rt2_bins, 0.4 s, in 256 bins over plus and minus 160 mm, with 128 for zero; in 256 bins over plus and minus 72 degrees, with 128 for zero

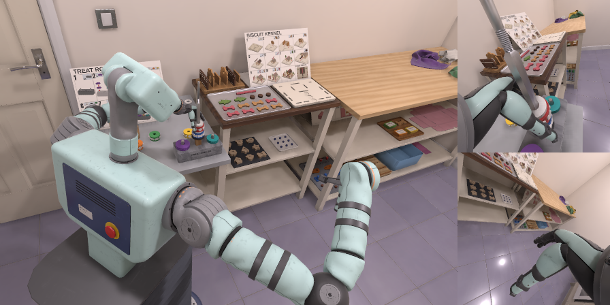R 430 -499 268, 0 0 -100, 100 0 0, 81, tips 13 -10 103, 18 89 104, 3 90 105. L 587 146 166, 9 -47 -88, -98 -22 1, 58, tips 13 10 104, 13 -85 105, 6 -37 62. Base. Camera -288 -478 942, 67 35 -65, 52 -85 8

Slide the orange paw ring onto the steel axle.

0 128 128 128 128 128 128 0 128 128 128 128 128 128 128 128 128 124 144 135 128 128 128 111 128 120 129 128 134 129 128 128 128 128 128 128
